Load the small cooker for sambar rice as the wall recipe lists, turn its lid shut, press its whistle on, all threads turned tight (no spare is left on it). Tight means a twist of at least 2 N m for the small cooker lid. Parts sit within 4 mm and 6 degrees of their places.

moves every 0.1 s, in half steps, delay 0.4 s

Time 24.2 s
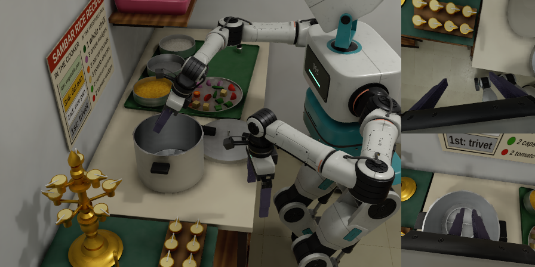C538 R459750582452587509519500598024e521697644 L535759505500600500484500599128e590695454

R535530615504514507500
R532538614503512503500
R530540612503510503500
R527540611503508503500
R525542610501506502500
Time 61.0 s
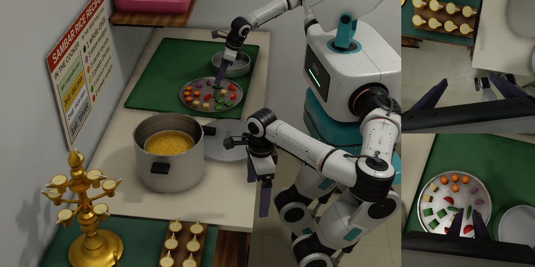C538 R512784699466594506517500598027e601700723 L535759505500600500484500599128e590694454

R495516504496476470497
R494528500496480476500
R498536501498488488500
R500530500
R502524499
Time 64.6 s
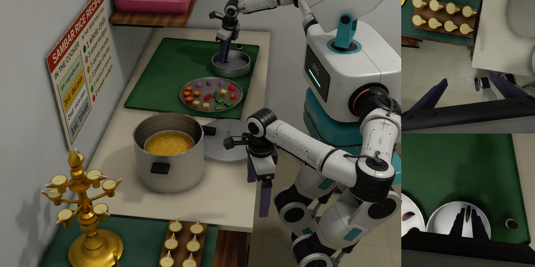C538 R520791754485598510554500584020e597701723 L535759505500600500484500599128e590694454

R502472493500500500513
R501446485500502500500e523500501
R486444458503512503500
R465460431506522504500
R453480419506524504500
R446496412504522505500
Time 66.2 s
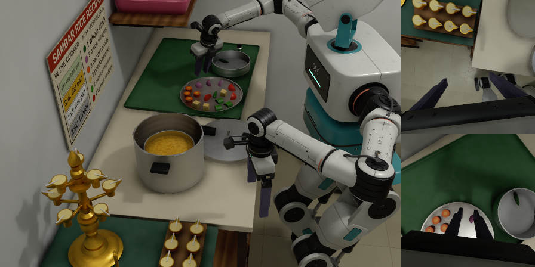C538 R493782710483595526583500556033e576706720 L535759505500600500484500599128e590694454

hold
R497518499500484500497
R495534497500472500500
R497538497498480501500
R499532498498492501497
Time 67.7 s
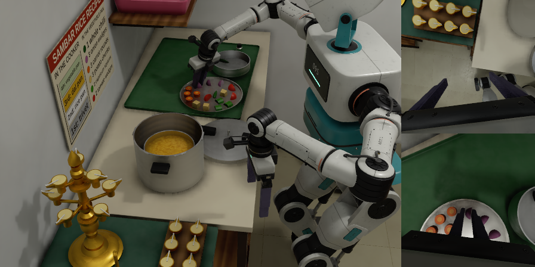C538 R490792705479594526578500563018e571709718 L535759505500600500484500599128e590694454

R519440525500516500497
R541442554500528500500
R561458579500538500497
R572474592500538500500
R574486594499536498500
R572494594499534498500e560486510
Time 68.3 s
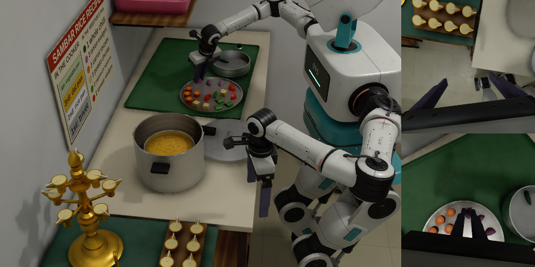C538 R492785708480594528582500558017e574708719 L535759505500600500484500599128e590694454

R569498597502534499500e552492506
R569502597502534499500e547494504
R569510596500536500500
R558528582500538500500
R544546564502534499500
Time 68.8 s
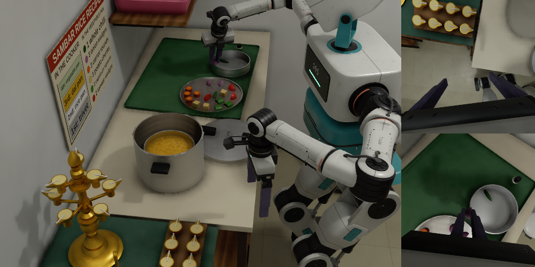C538 R511778733491594532596500526017e591702723 L535759505500600500484500599128e590694454

R524552534501520497500
R507546510502508499510
R500526500
R500508500500500500500
hold
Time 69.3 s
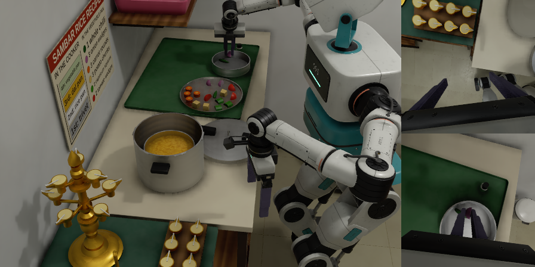C538 R528784756502594534600500492017e598701723 L535759505500600500484500599128e590694454

hold
hold
hold
hold
R498466492500498500506
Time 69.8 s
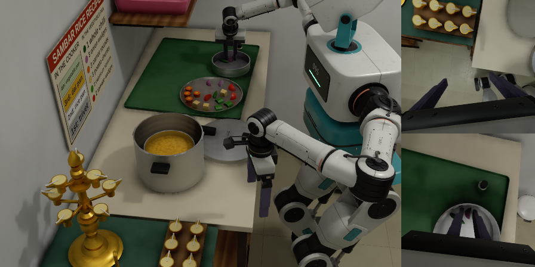C538 R529791758504594534599500489027e596701723 L535759505500600500484500599128e590694454

R491436478498496501500
R471444444494492500500
R451470413489488499500
R438488398491488499500
R437496396494492500500
R441502395492492501500
R443508394491490499500
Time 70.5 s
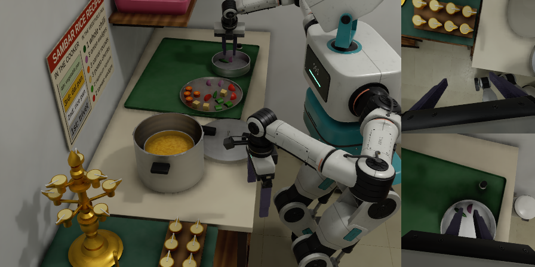C538 R526781752502595532600500492033e597701723 L535759505500600500484500599128e590694454

R445518400489486499500
R453528412485484500500
R472522446490488501500
R488512481494494500500
R496504495
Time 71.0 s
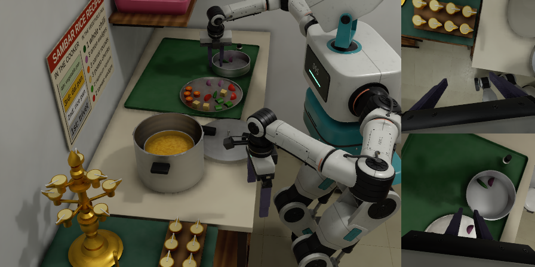C538 R509780723500597525600500502033e582705721 L535759505500600500484500599128e590694454

hold
hold
R501500502
hold
hold
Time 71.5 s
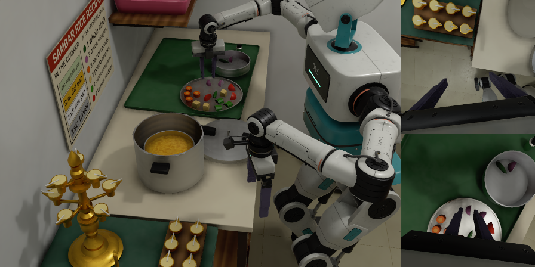C538 R502784710499599517599500511033e575707719 L535759505500600500484500599128e590694454

R501522502500500500497
R499542503500498500500
R498540501
R498526501
R500512500
R500504500501500502497
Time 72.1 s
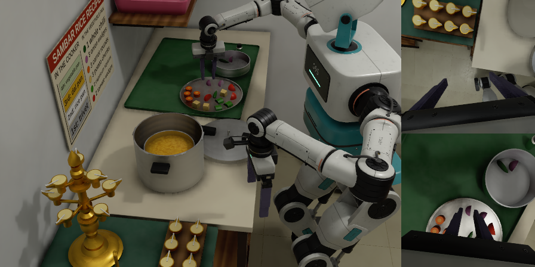C538 R502788710498599517599500511033e575707719 L535759505500600500484500599128e590694454

hold
R500500500500500500497
R500500500
R500500500500500500497
hold
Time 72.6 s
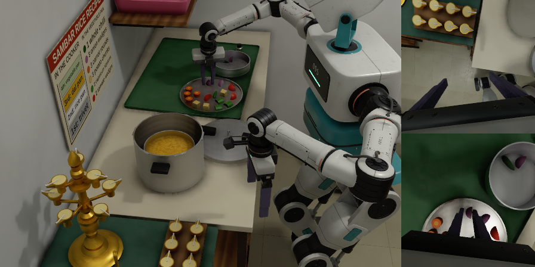C538 R502793710498599517599500512027e574708719 L535759505500600500484500599128e590694454

R500500500500500500497
hold
R501494502500498500497
R504464513500488500500
R512434530500476500497
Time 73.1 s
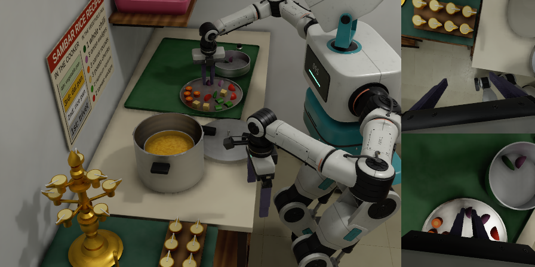C538 R502793710498599517599500512019e574708719 L535759505500600500484500599128e590694454

R522436562500460500500
R535456594500446500497
R540478611500440500500e571482513
R538496612500438500500e559490508
R529522598500440500500e537496505
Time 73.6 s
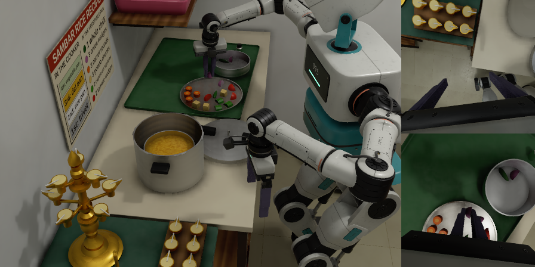C538 R504783715495599517597500525017e578706720 L535759505500600500484500599128e590694454

R519544580502448499500
R511554547502468499500
R505552515502488499510
R500530500
hold
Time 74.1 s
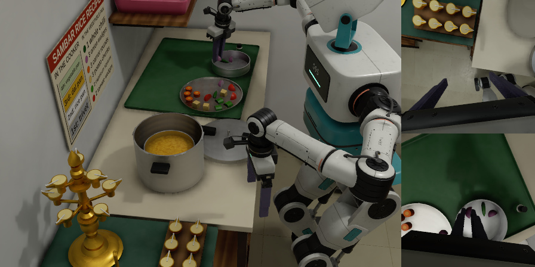C538 R513782743487599511569501572017e594702723 L535759505500600500484500599128e590694454

R500500500
hold
hold
hold
hold
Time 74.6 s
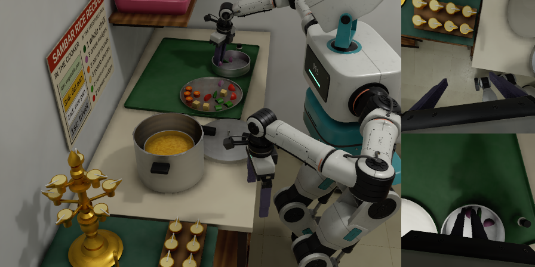C538 R514791747487598511562500579026e593702723 L535759505500600500484500599128e590694454

R505468496500496500506
R510438486499488498500
R509444461498466494500
R502466436499444490500
R497484413498436488500
R497496398498436488500
R497502394498436488500
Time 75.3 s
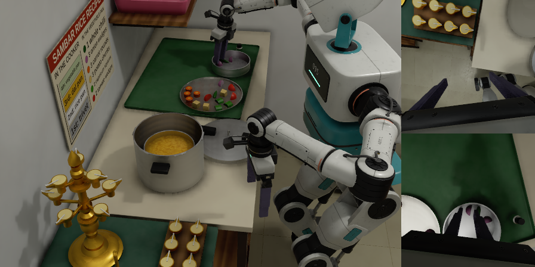C538 R515784746486599510558500581033e596701723 L535759505500600500485500599128e590694454

R498508402496434489500
R498520423496434489500
R500530441497440490500
R500524466498462492500
R501512489499484496500
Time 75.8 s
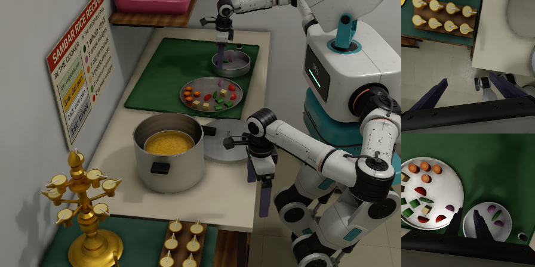C538 R515780722493600503503497600033e594701723 L535759505500600500484500599128e590694454

hold
hold
hold
R500500500500476500500
R500500500500450500500
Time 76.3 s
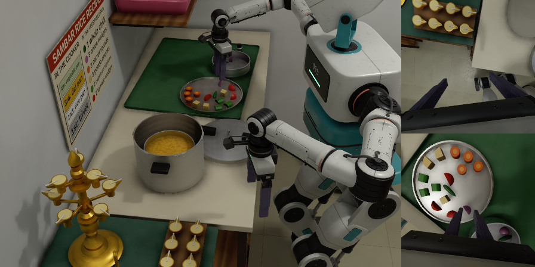C538 R515785709500600500460500592033e587703722 L535759505500600500484500599128e590694454

R499502498500442500500
R501502497500442500500
R502502499500442500500
R500504500500444500497
R500518500500458500500
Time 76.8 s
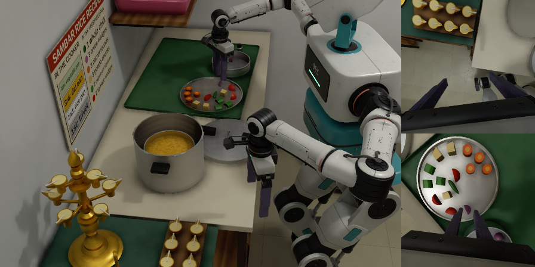C538 R515785709500600500439500579033e587703722 L535759505500600500484500599128e590694454

R500532500500474500500
R500536500500488500497
R500530500
R500516500500500500497
hold
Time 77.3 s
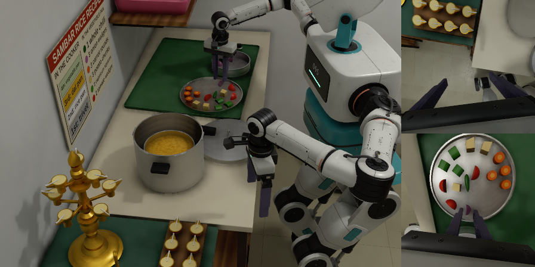C538 R515788708500600500409500542030e587703722 L535759505500600500484500599128e590694454

R500500500500502500497
hold
R500500500500500500497
hold
R500500500500500500497
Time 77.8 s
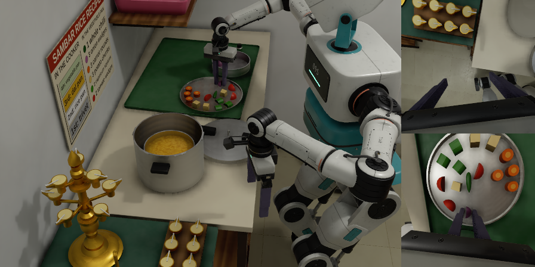C538 R515793708500600500408500540022e586704722 L535759505500600500484500599128e590694454

hold
R500494500500500500497
R503466510500500500497
R510436524
R525434553500500500497
R541450581
R553474599
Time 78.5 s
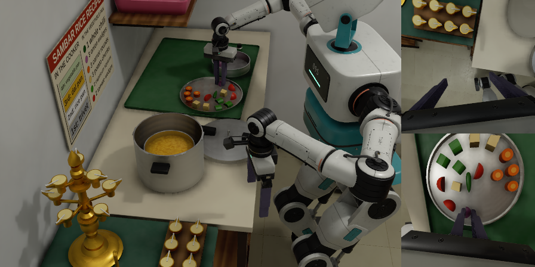C538 R515793708500600500408500540018e586704722 L535759505500600500484500599128e590694454

R557494604
R557508604
R555514600e533498498
R550530589e516502499
R537544570e502500499
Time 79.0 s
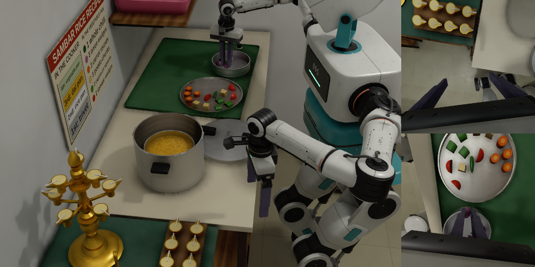C538 R524779725500600500408500540018e598698723 L535759505500600500485500599128e590694454

R521550539e492502501
R506546511502500499509e490508501
R500526500
hold
R500500500
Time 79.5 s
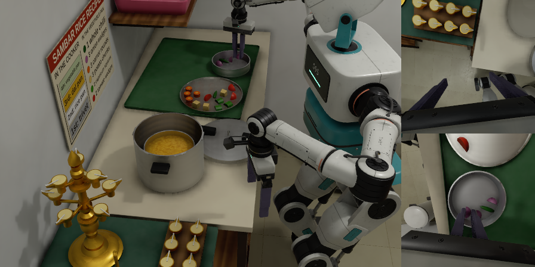C538 R538785751500600499408500540018e604697722 L535759505500600500484500599128e590694454

hold
hold
R494466494499502503514
R483436480499508503500
R464442448497526503500
R443464420496540506500
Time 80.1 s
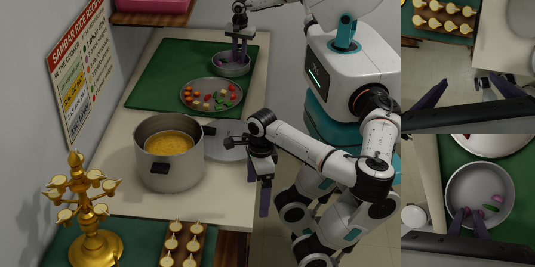C538 R538792752500600500408500540027e602698723 L535759505500600500484500599128e590694454

R432482406494542506500
R429494403495538504500
R429500403495536504500
R429502403496534506500
R429502403496534506500
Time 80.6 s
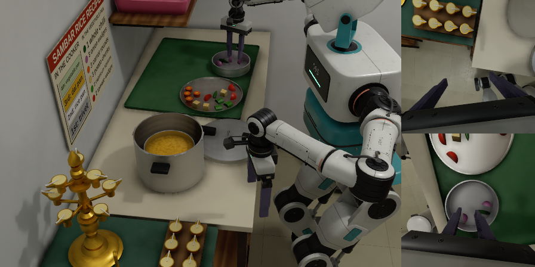C538 R530780741497600498417498556041e603697722 L535759505500600500484500599128e590694454

R428502401496534506500
R431502403494534506500
R431504404494536508500
R433516410494542508500
R439526421494542506500
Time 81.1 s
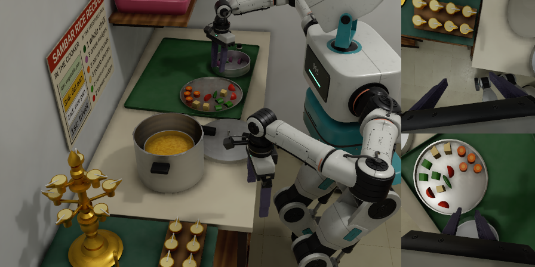C538 R511780714491600497441498581041e591701722 L535759505500600500484500599128e590694454

R461522452495528504500
R486510482499512503500
R499502498501504502500
hold
hold
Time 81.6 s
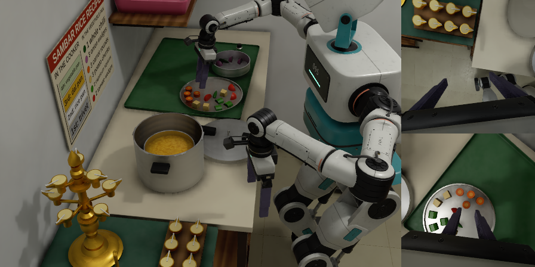C538 R492783689484599496474500596041e573709718 L535759505500600500484500599128e590694454

R500500500
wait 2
R496522501500500500497e496496499
R494542502
R496540501
R501528502500500500497
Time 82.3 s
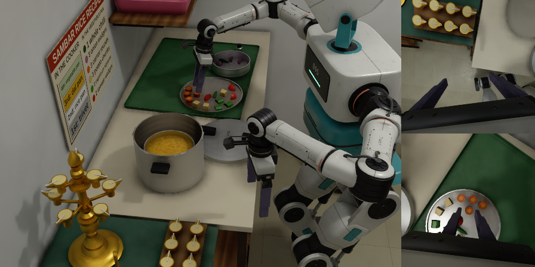C538 R491784687483598497479500598041e571710718 L535759505500600500484500599128e590694454

R501512502
R500504500500500500497
hold
R500500500500500500497
hold
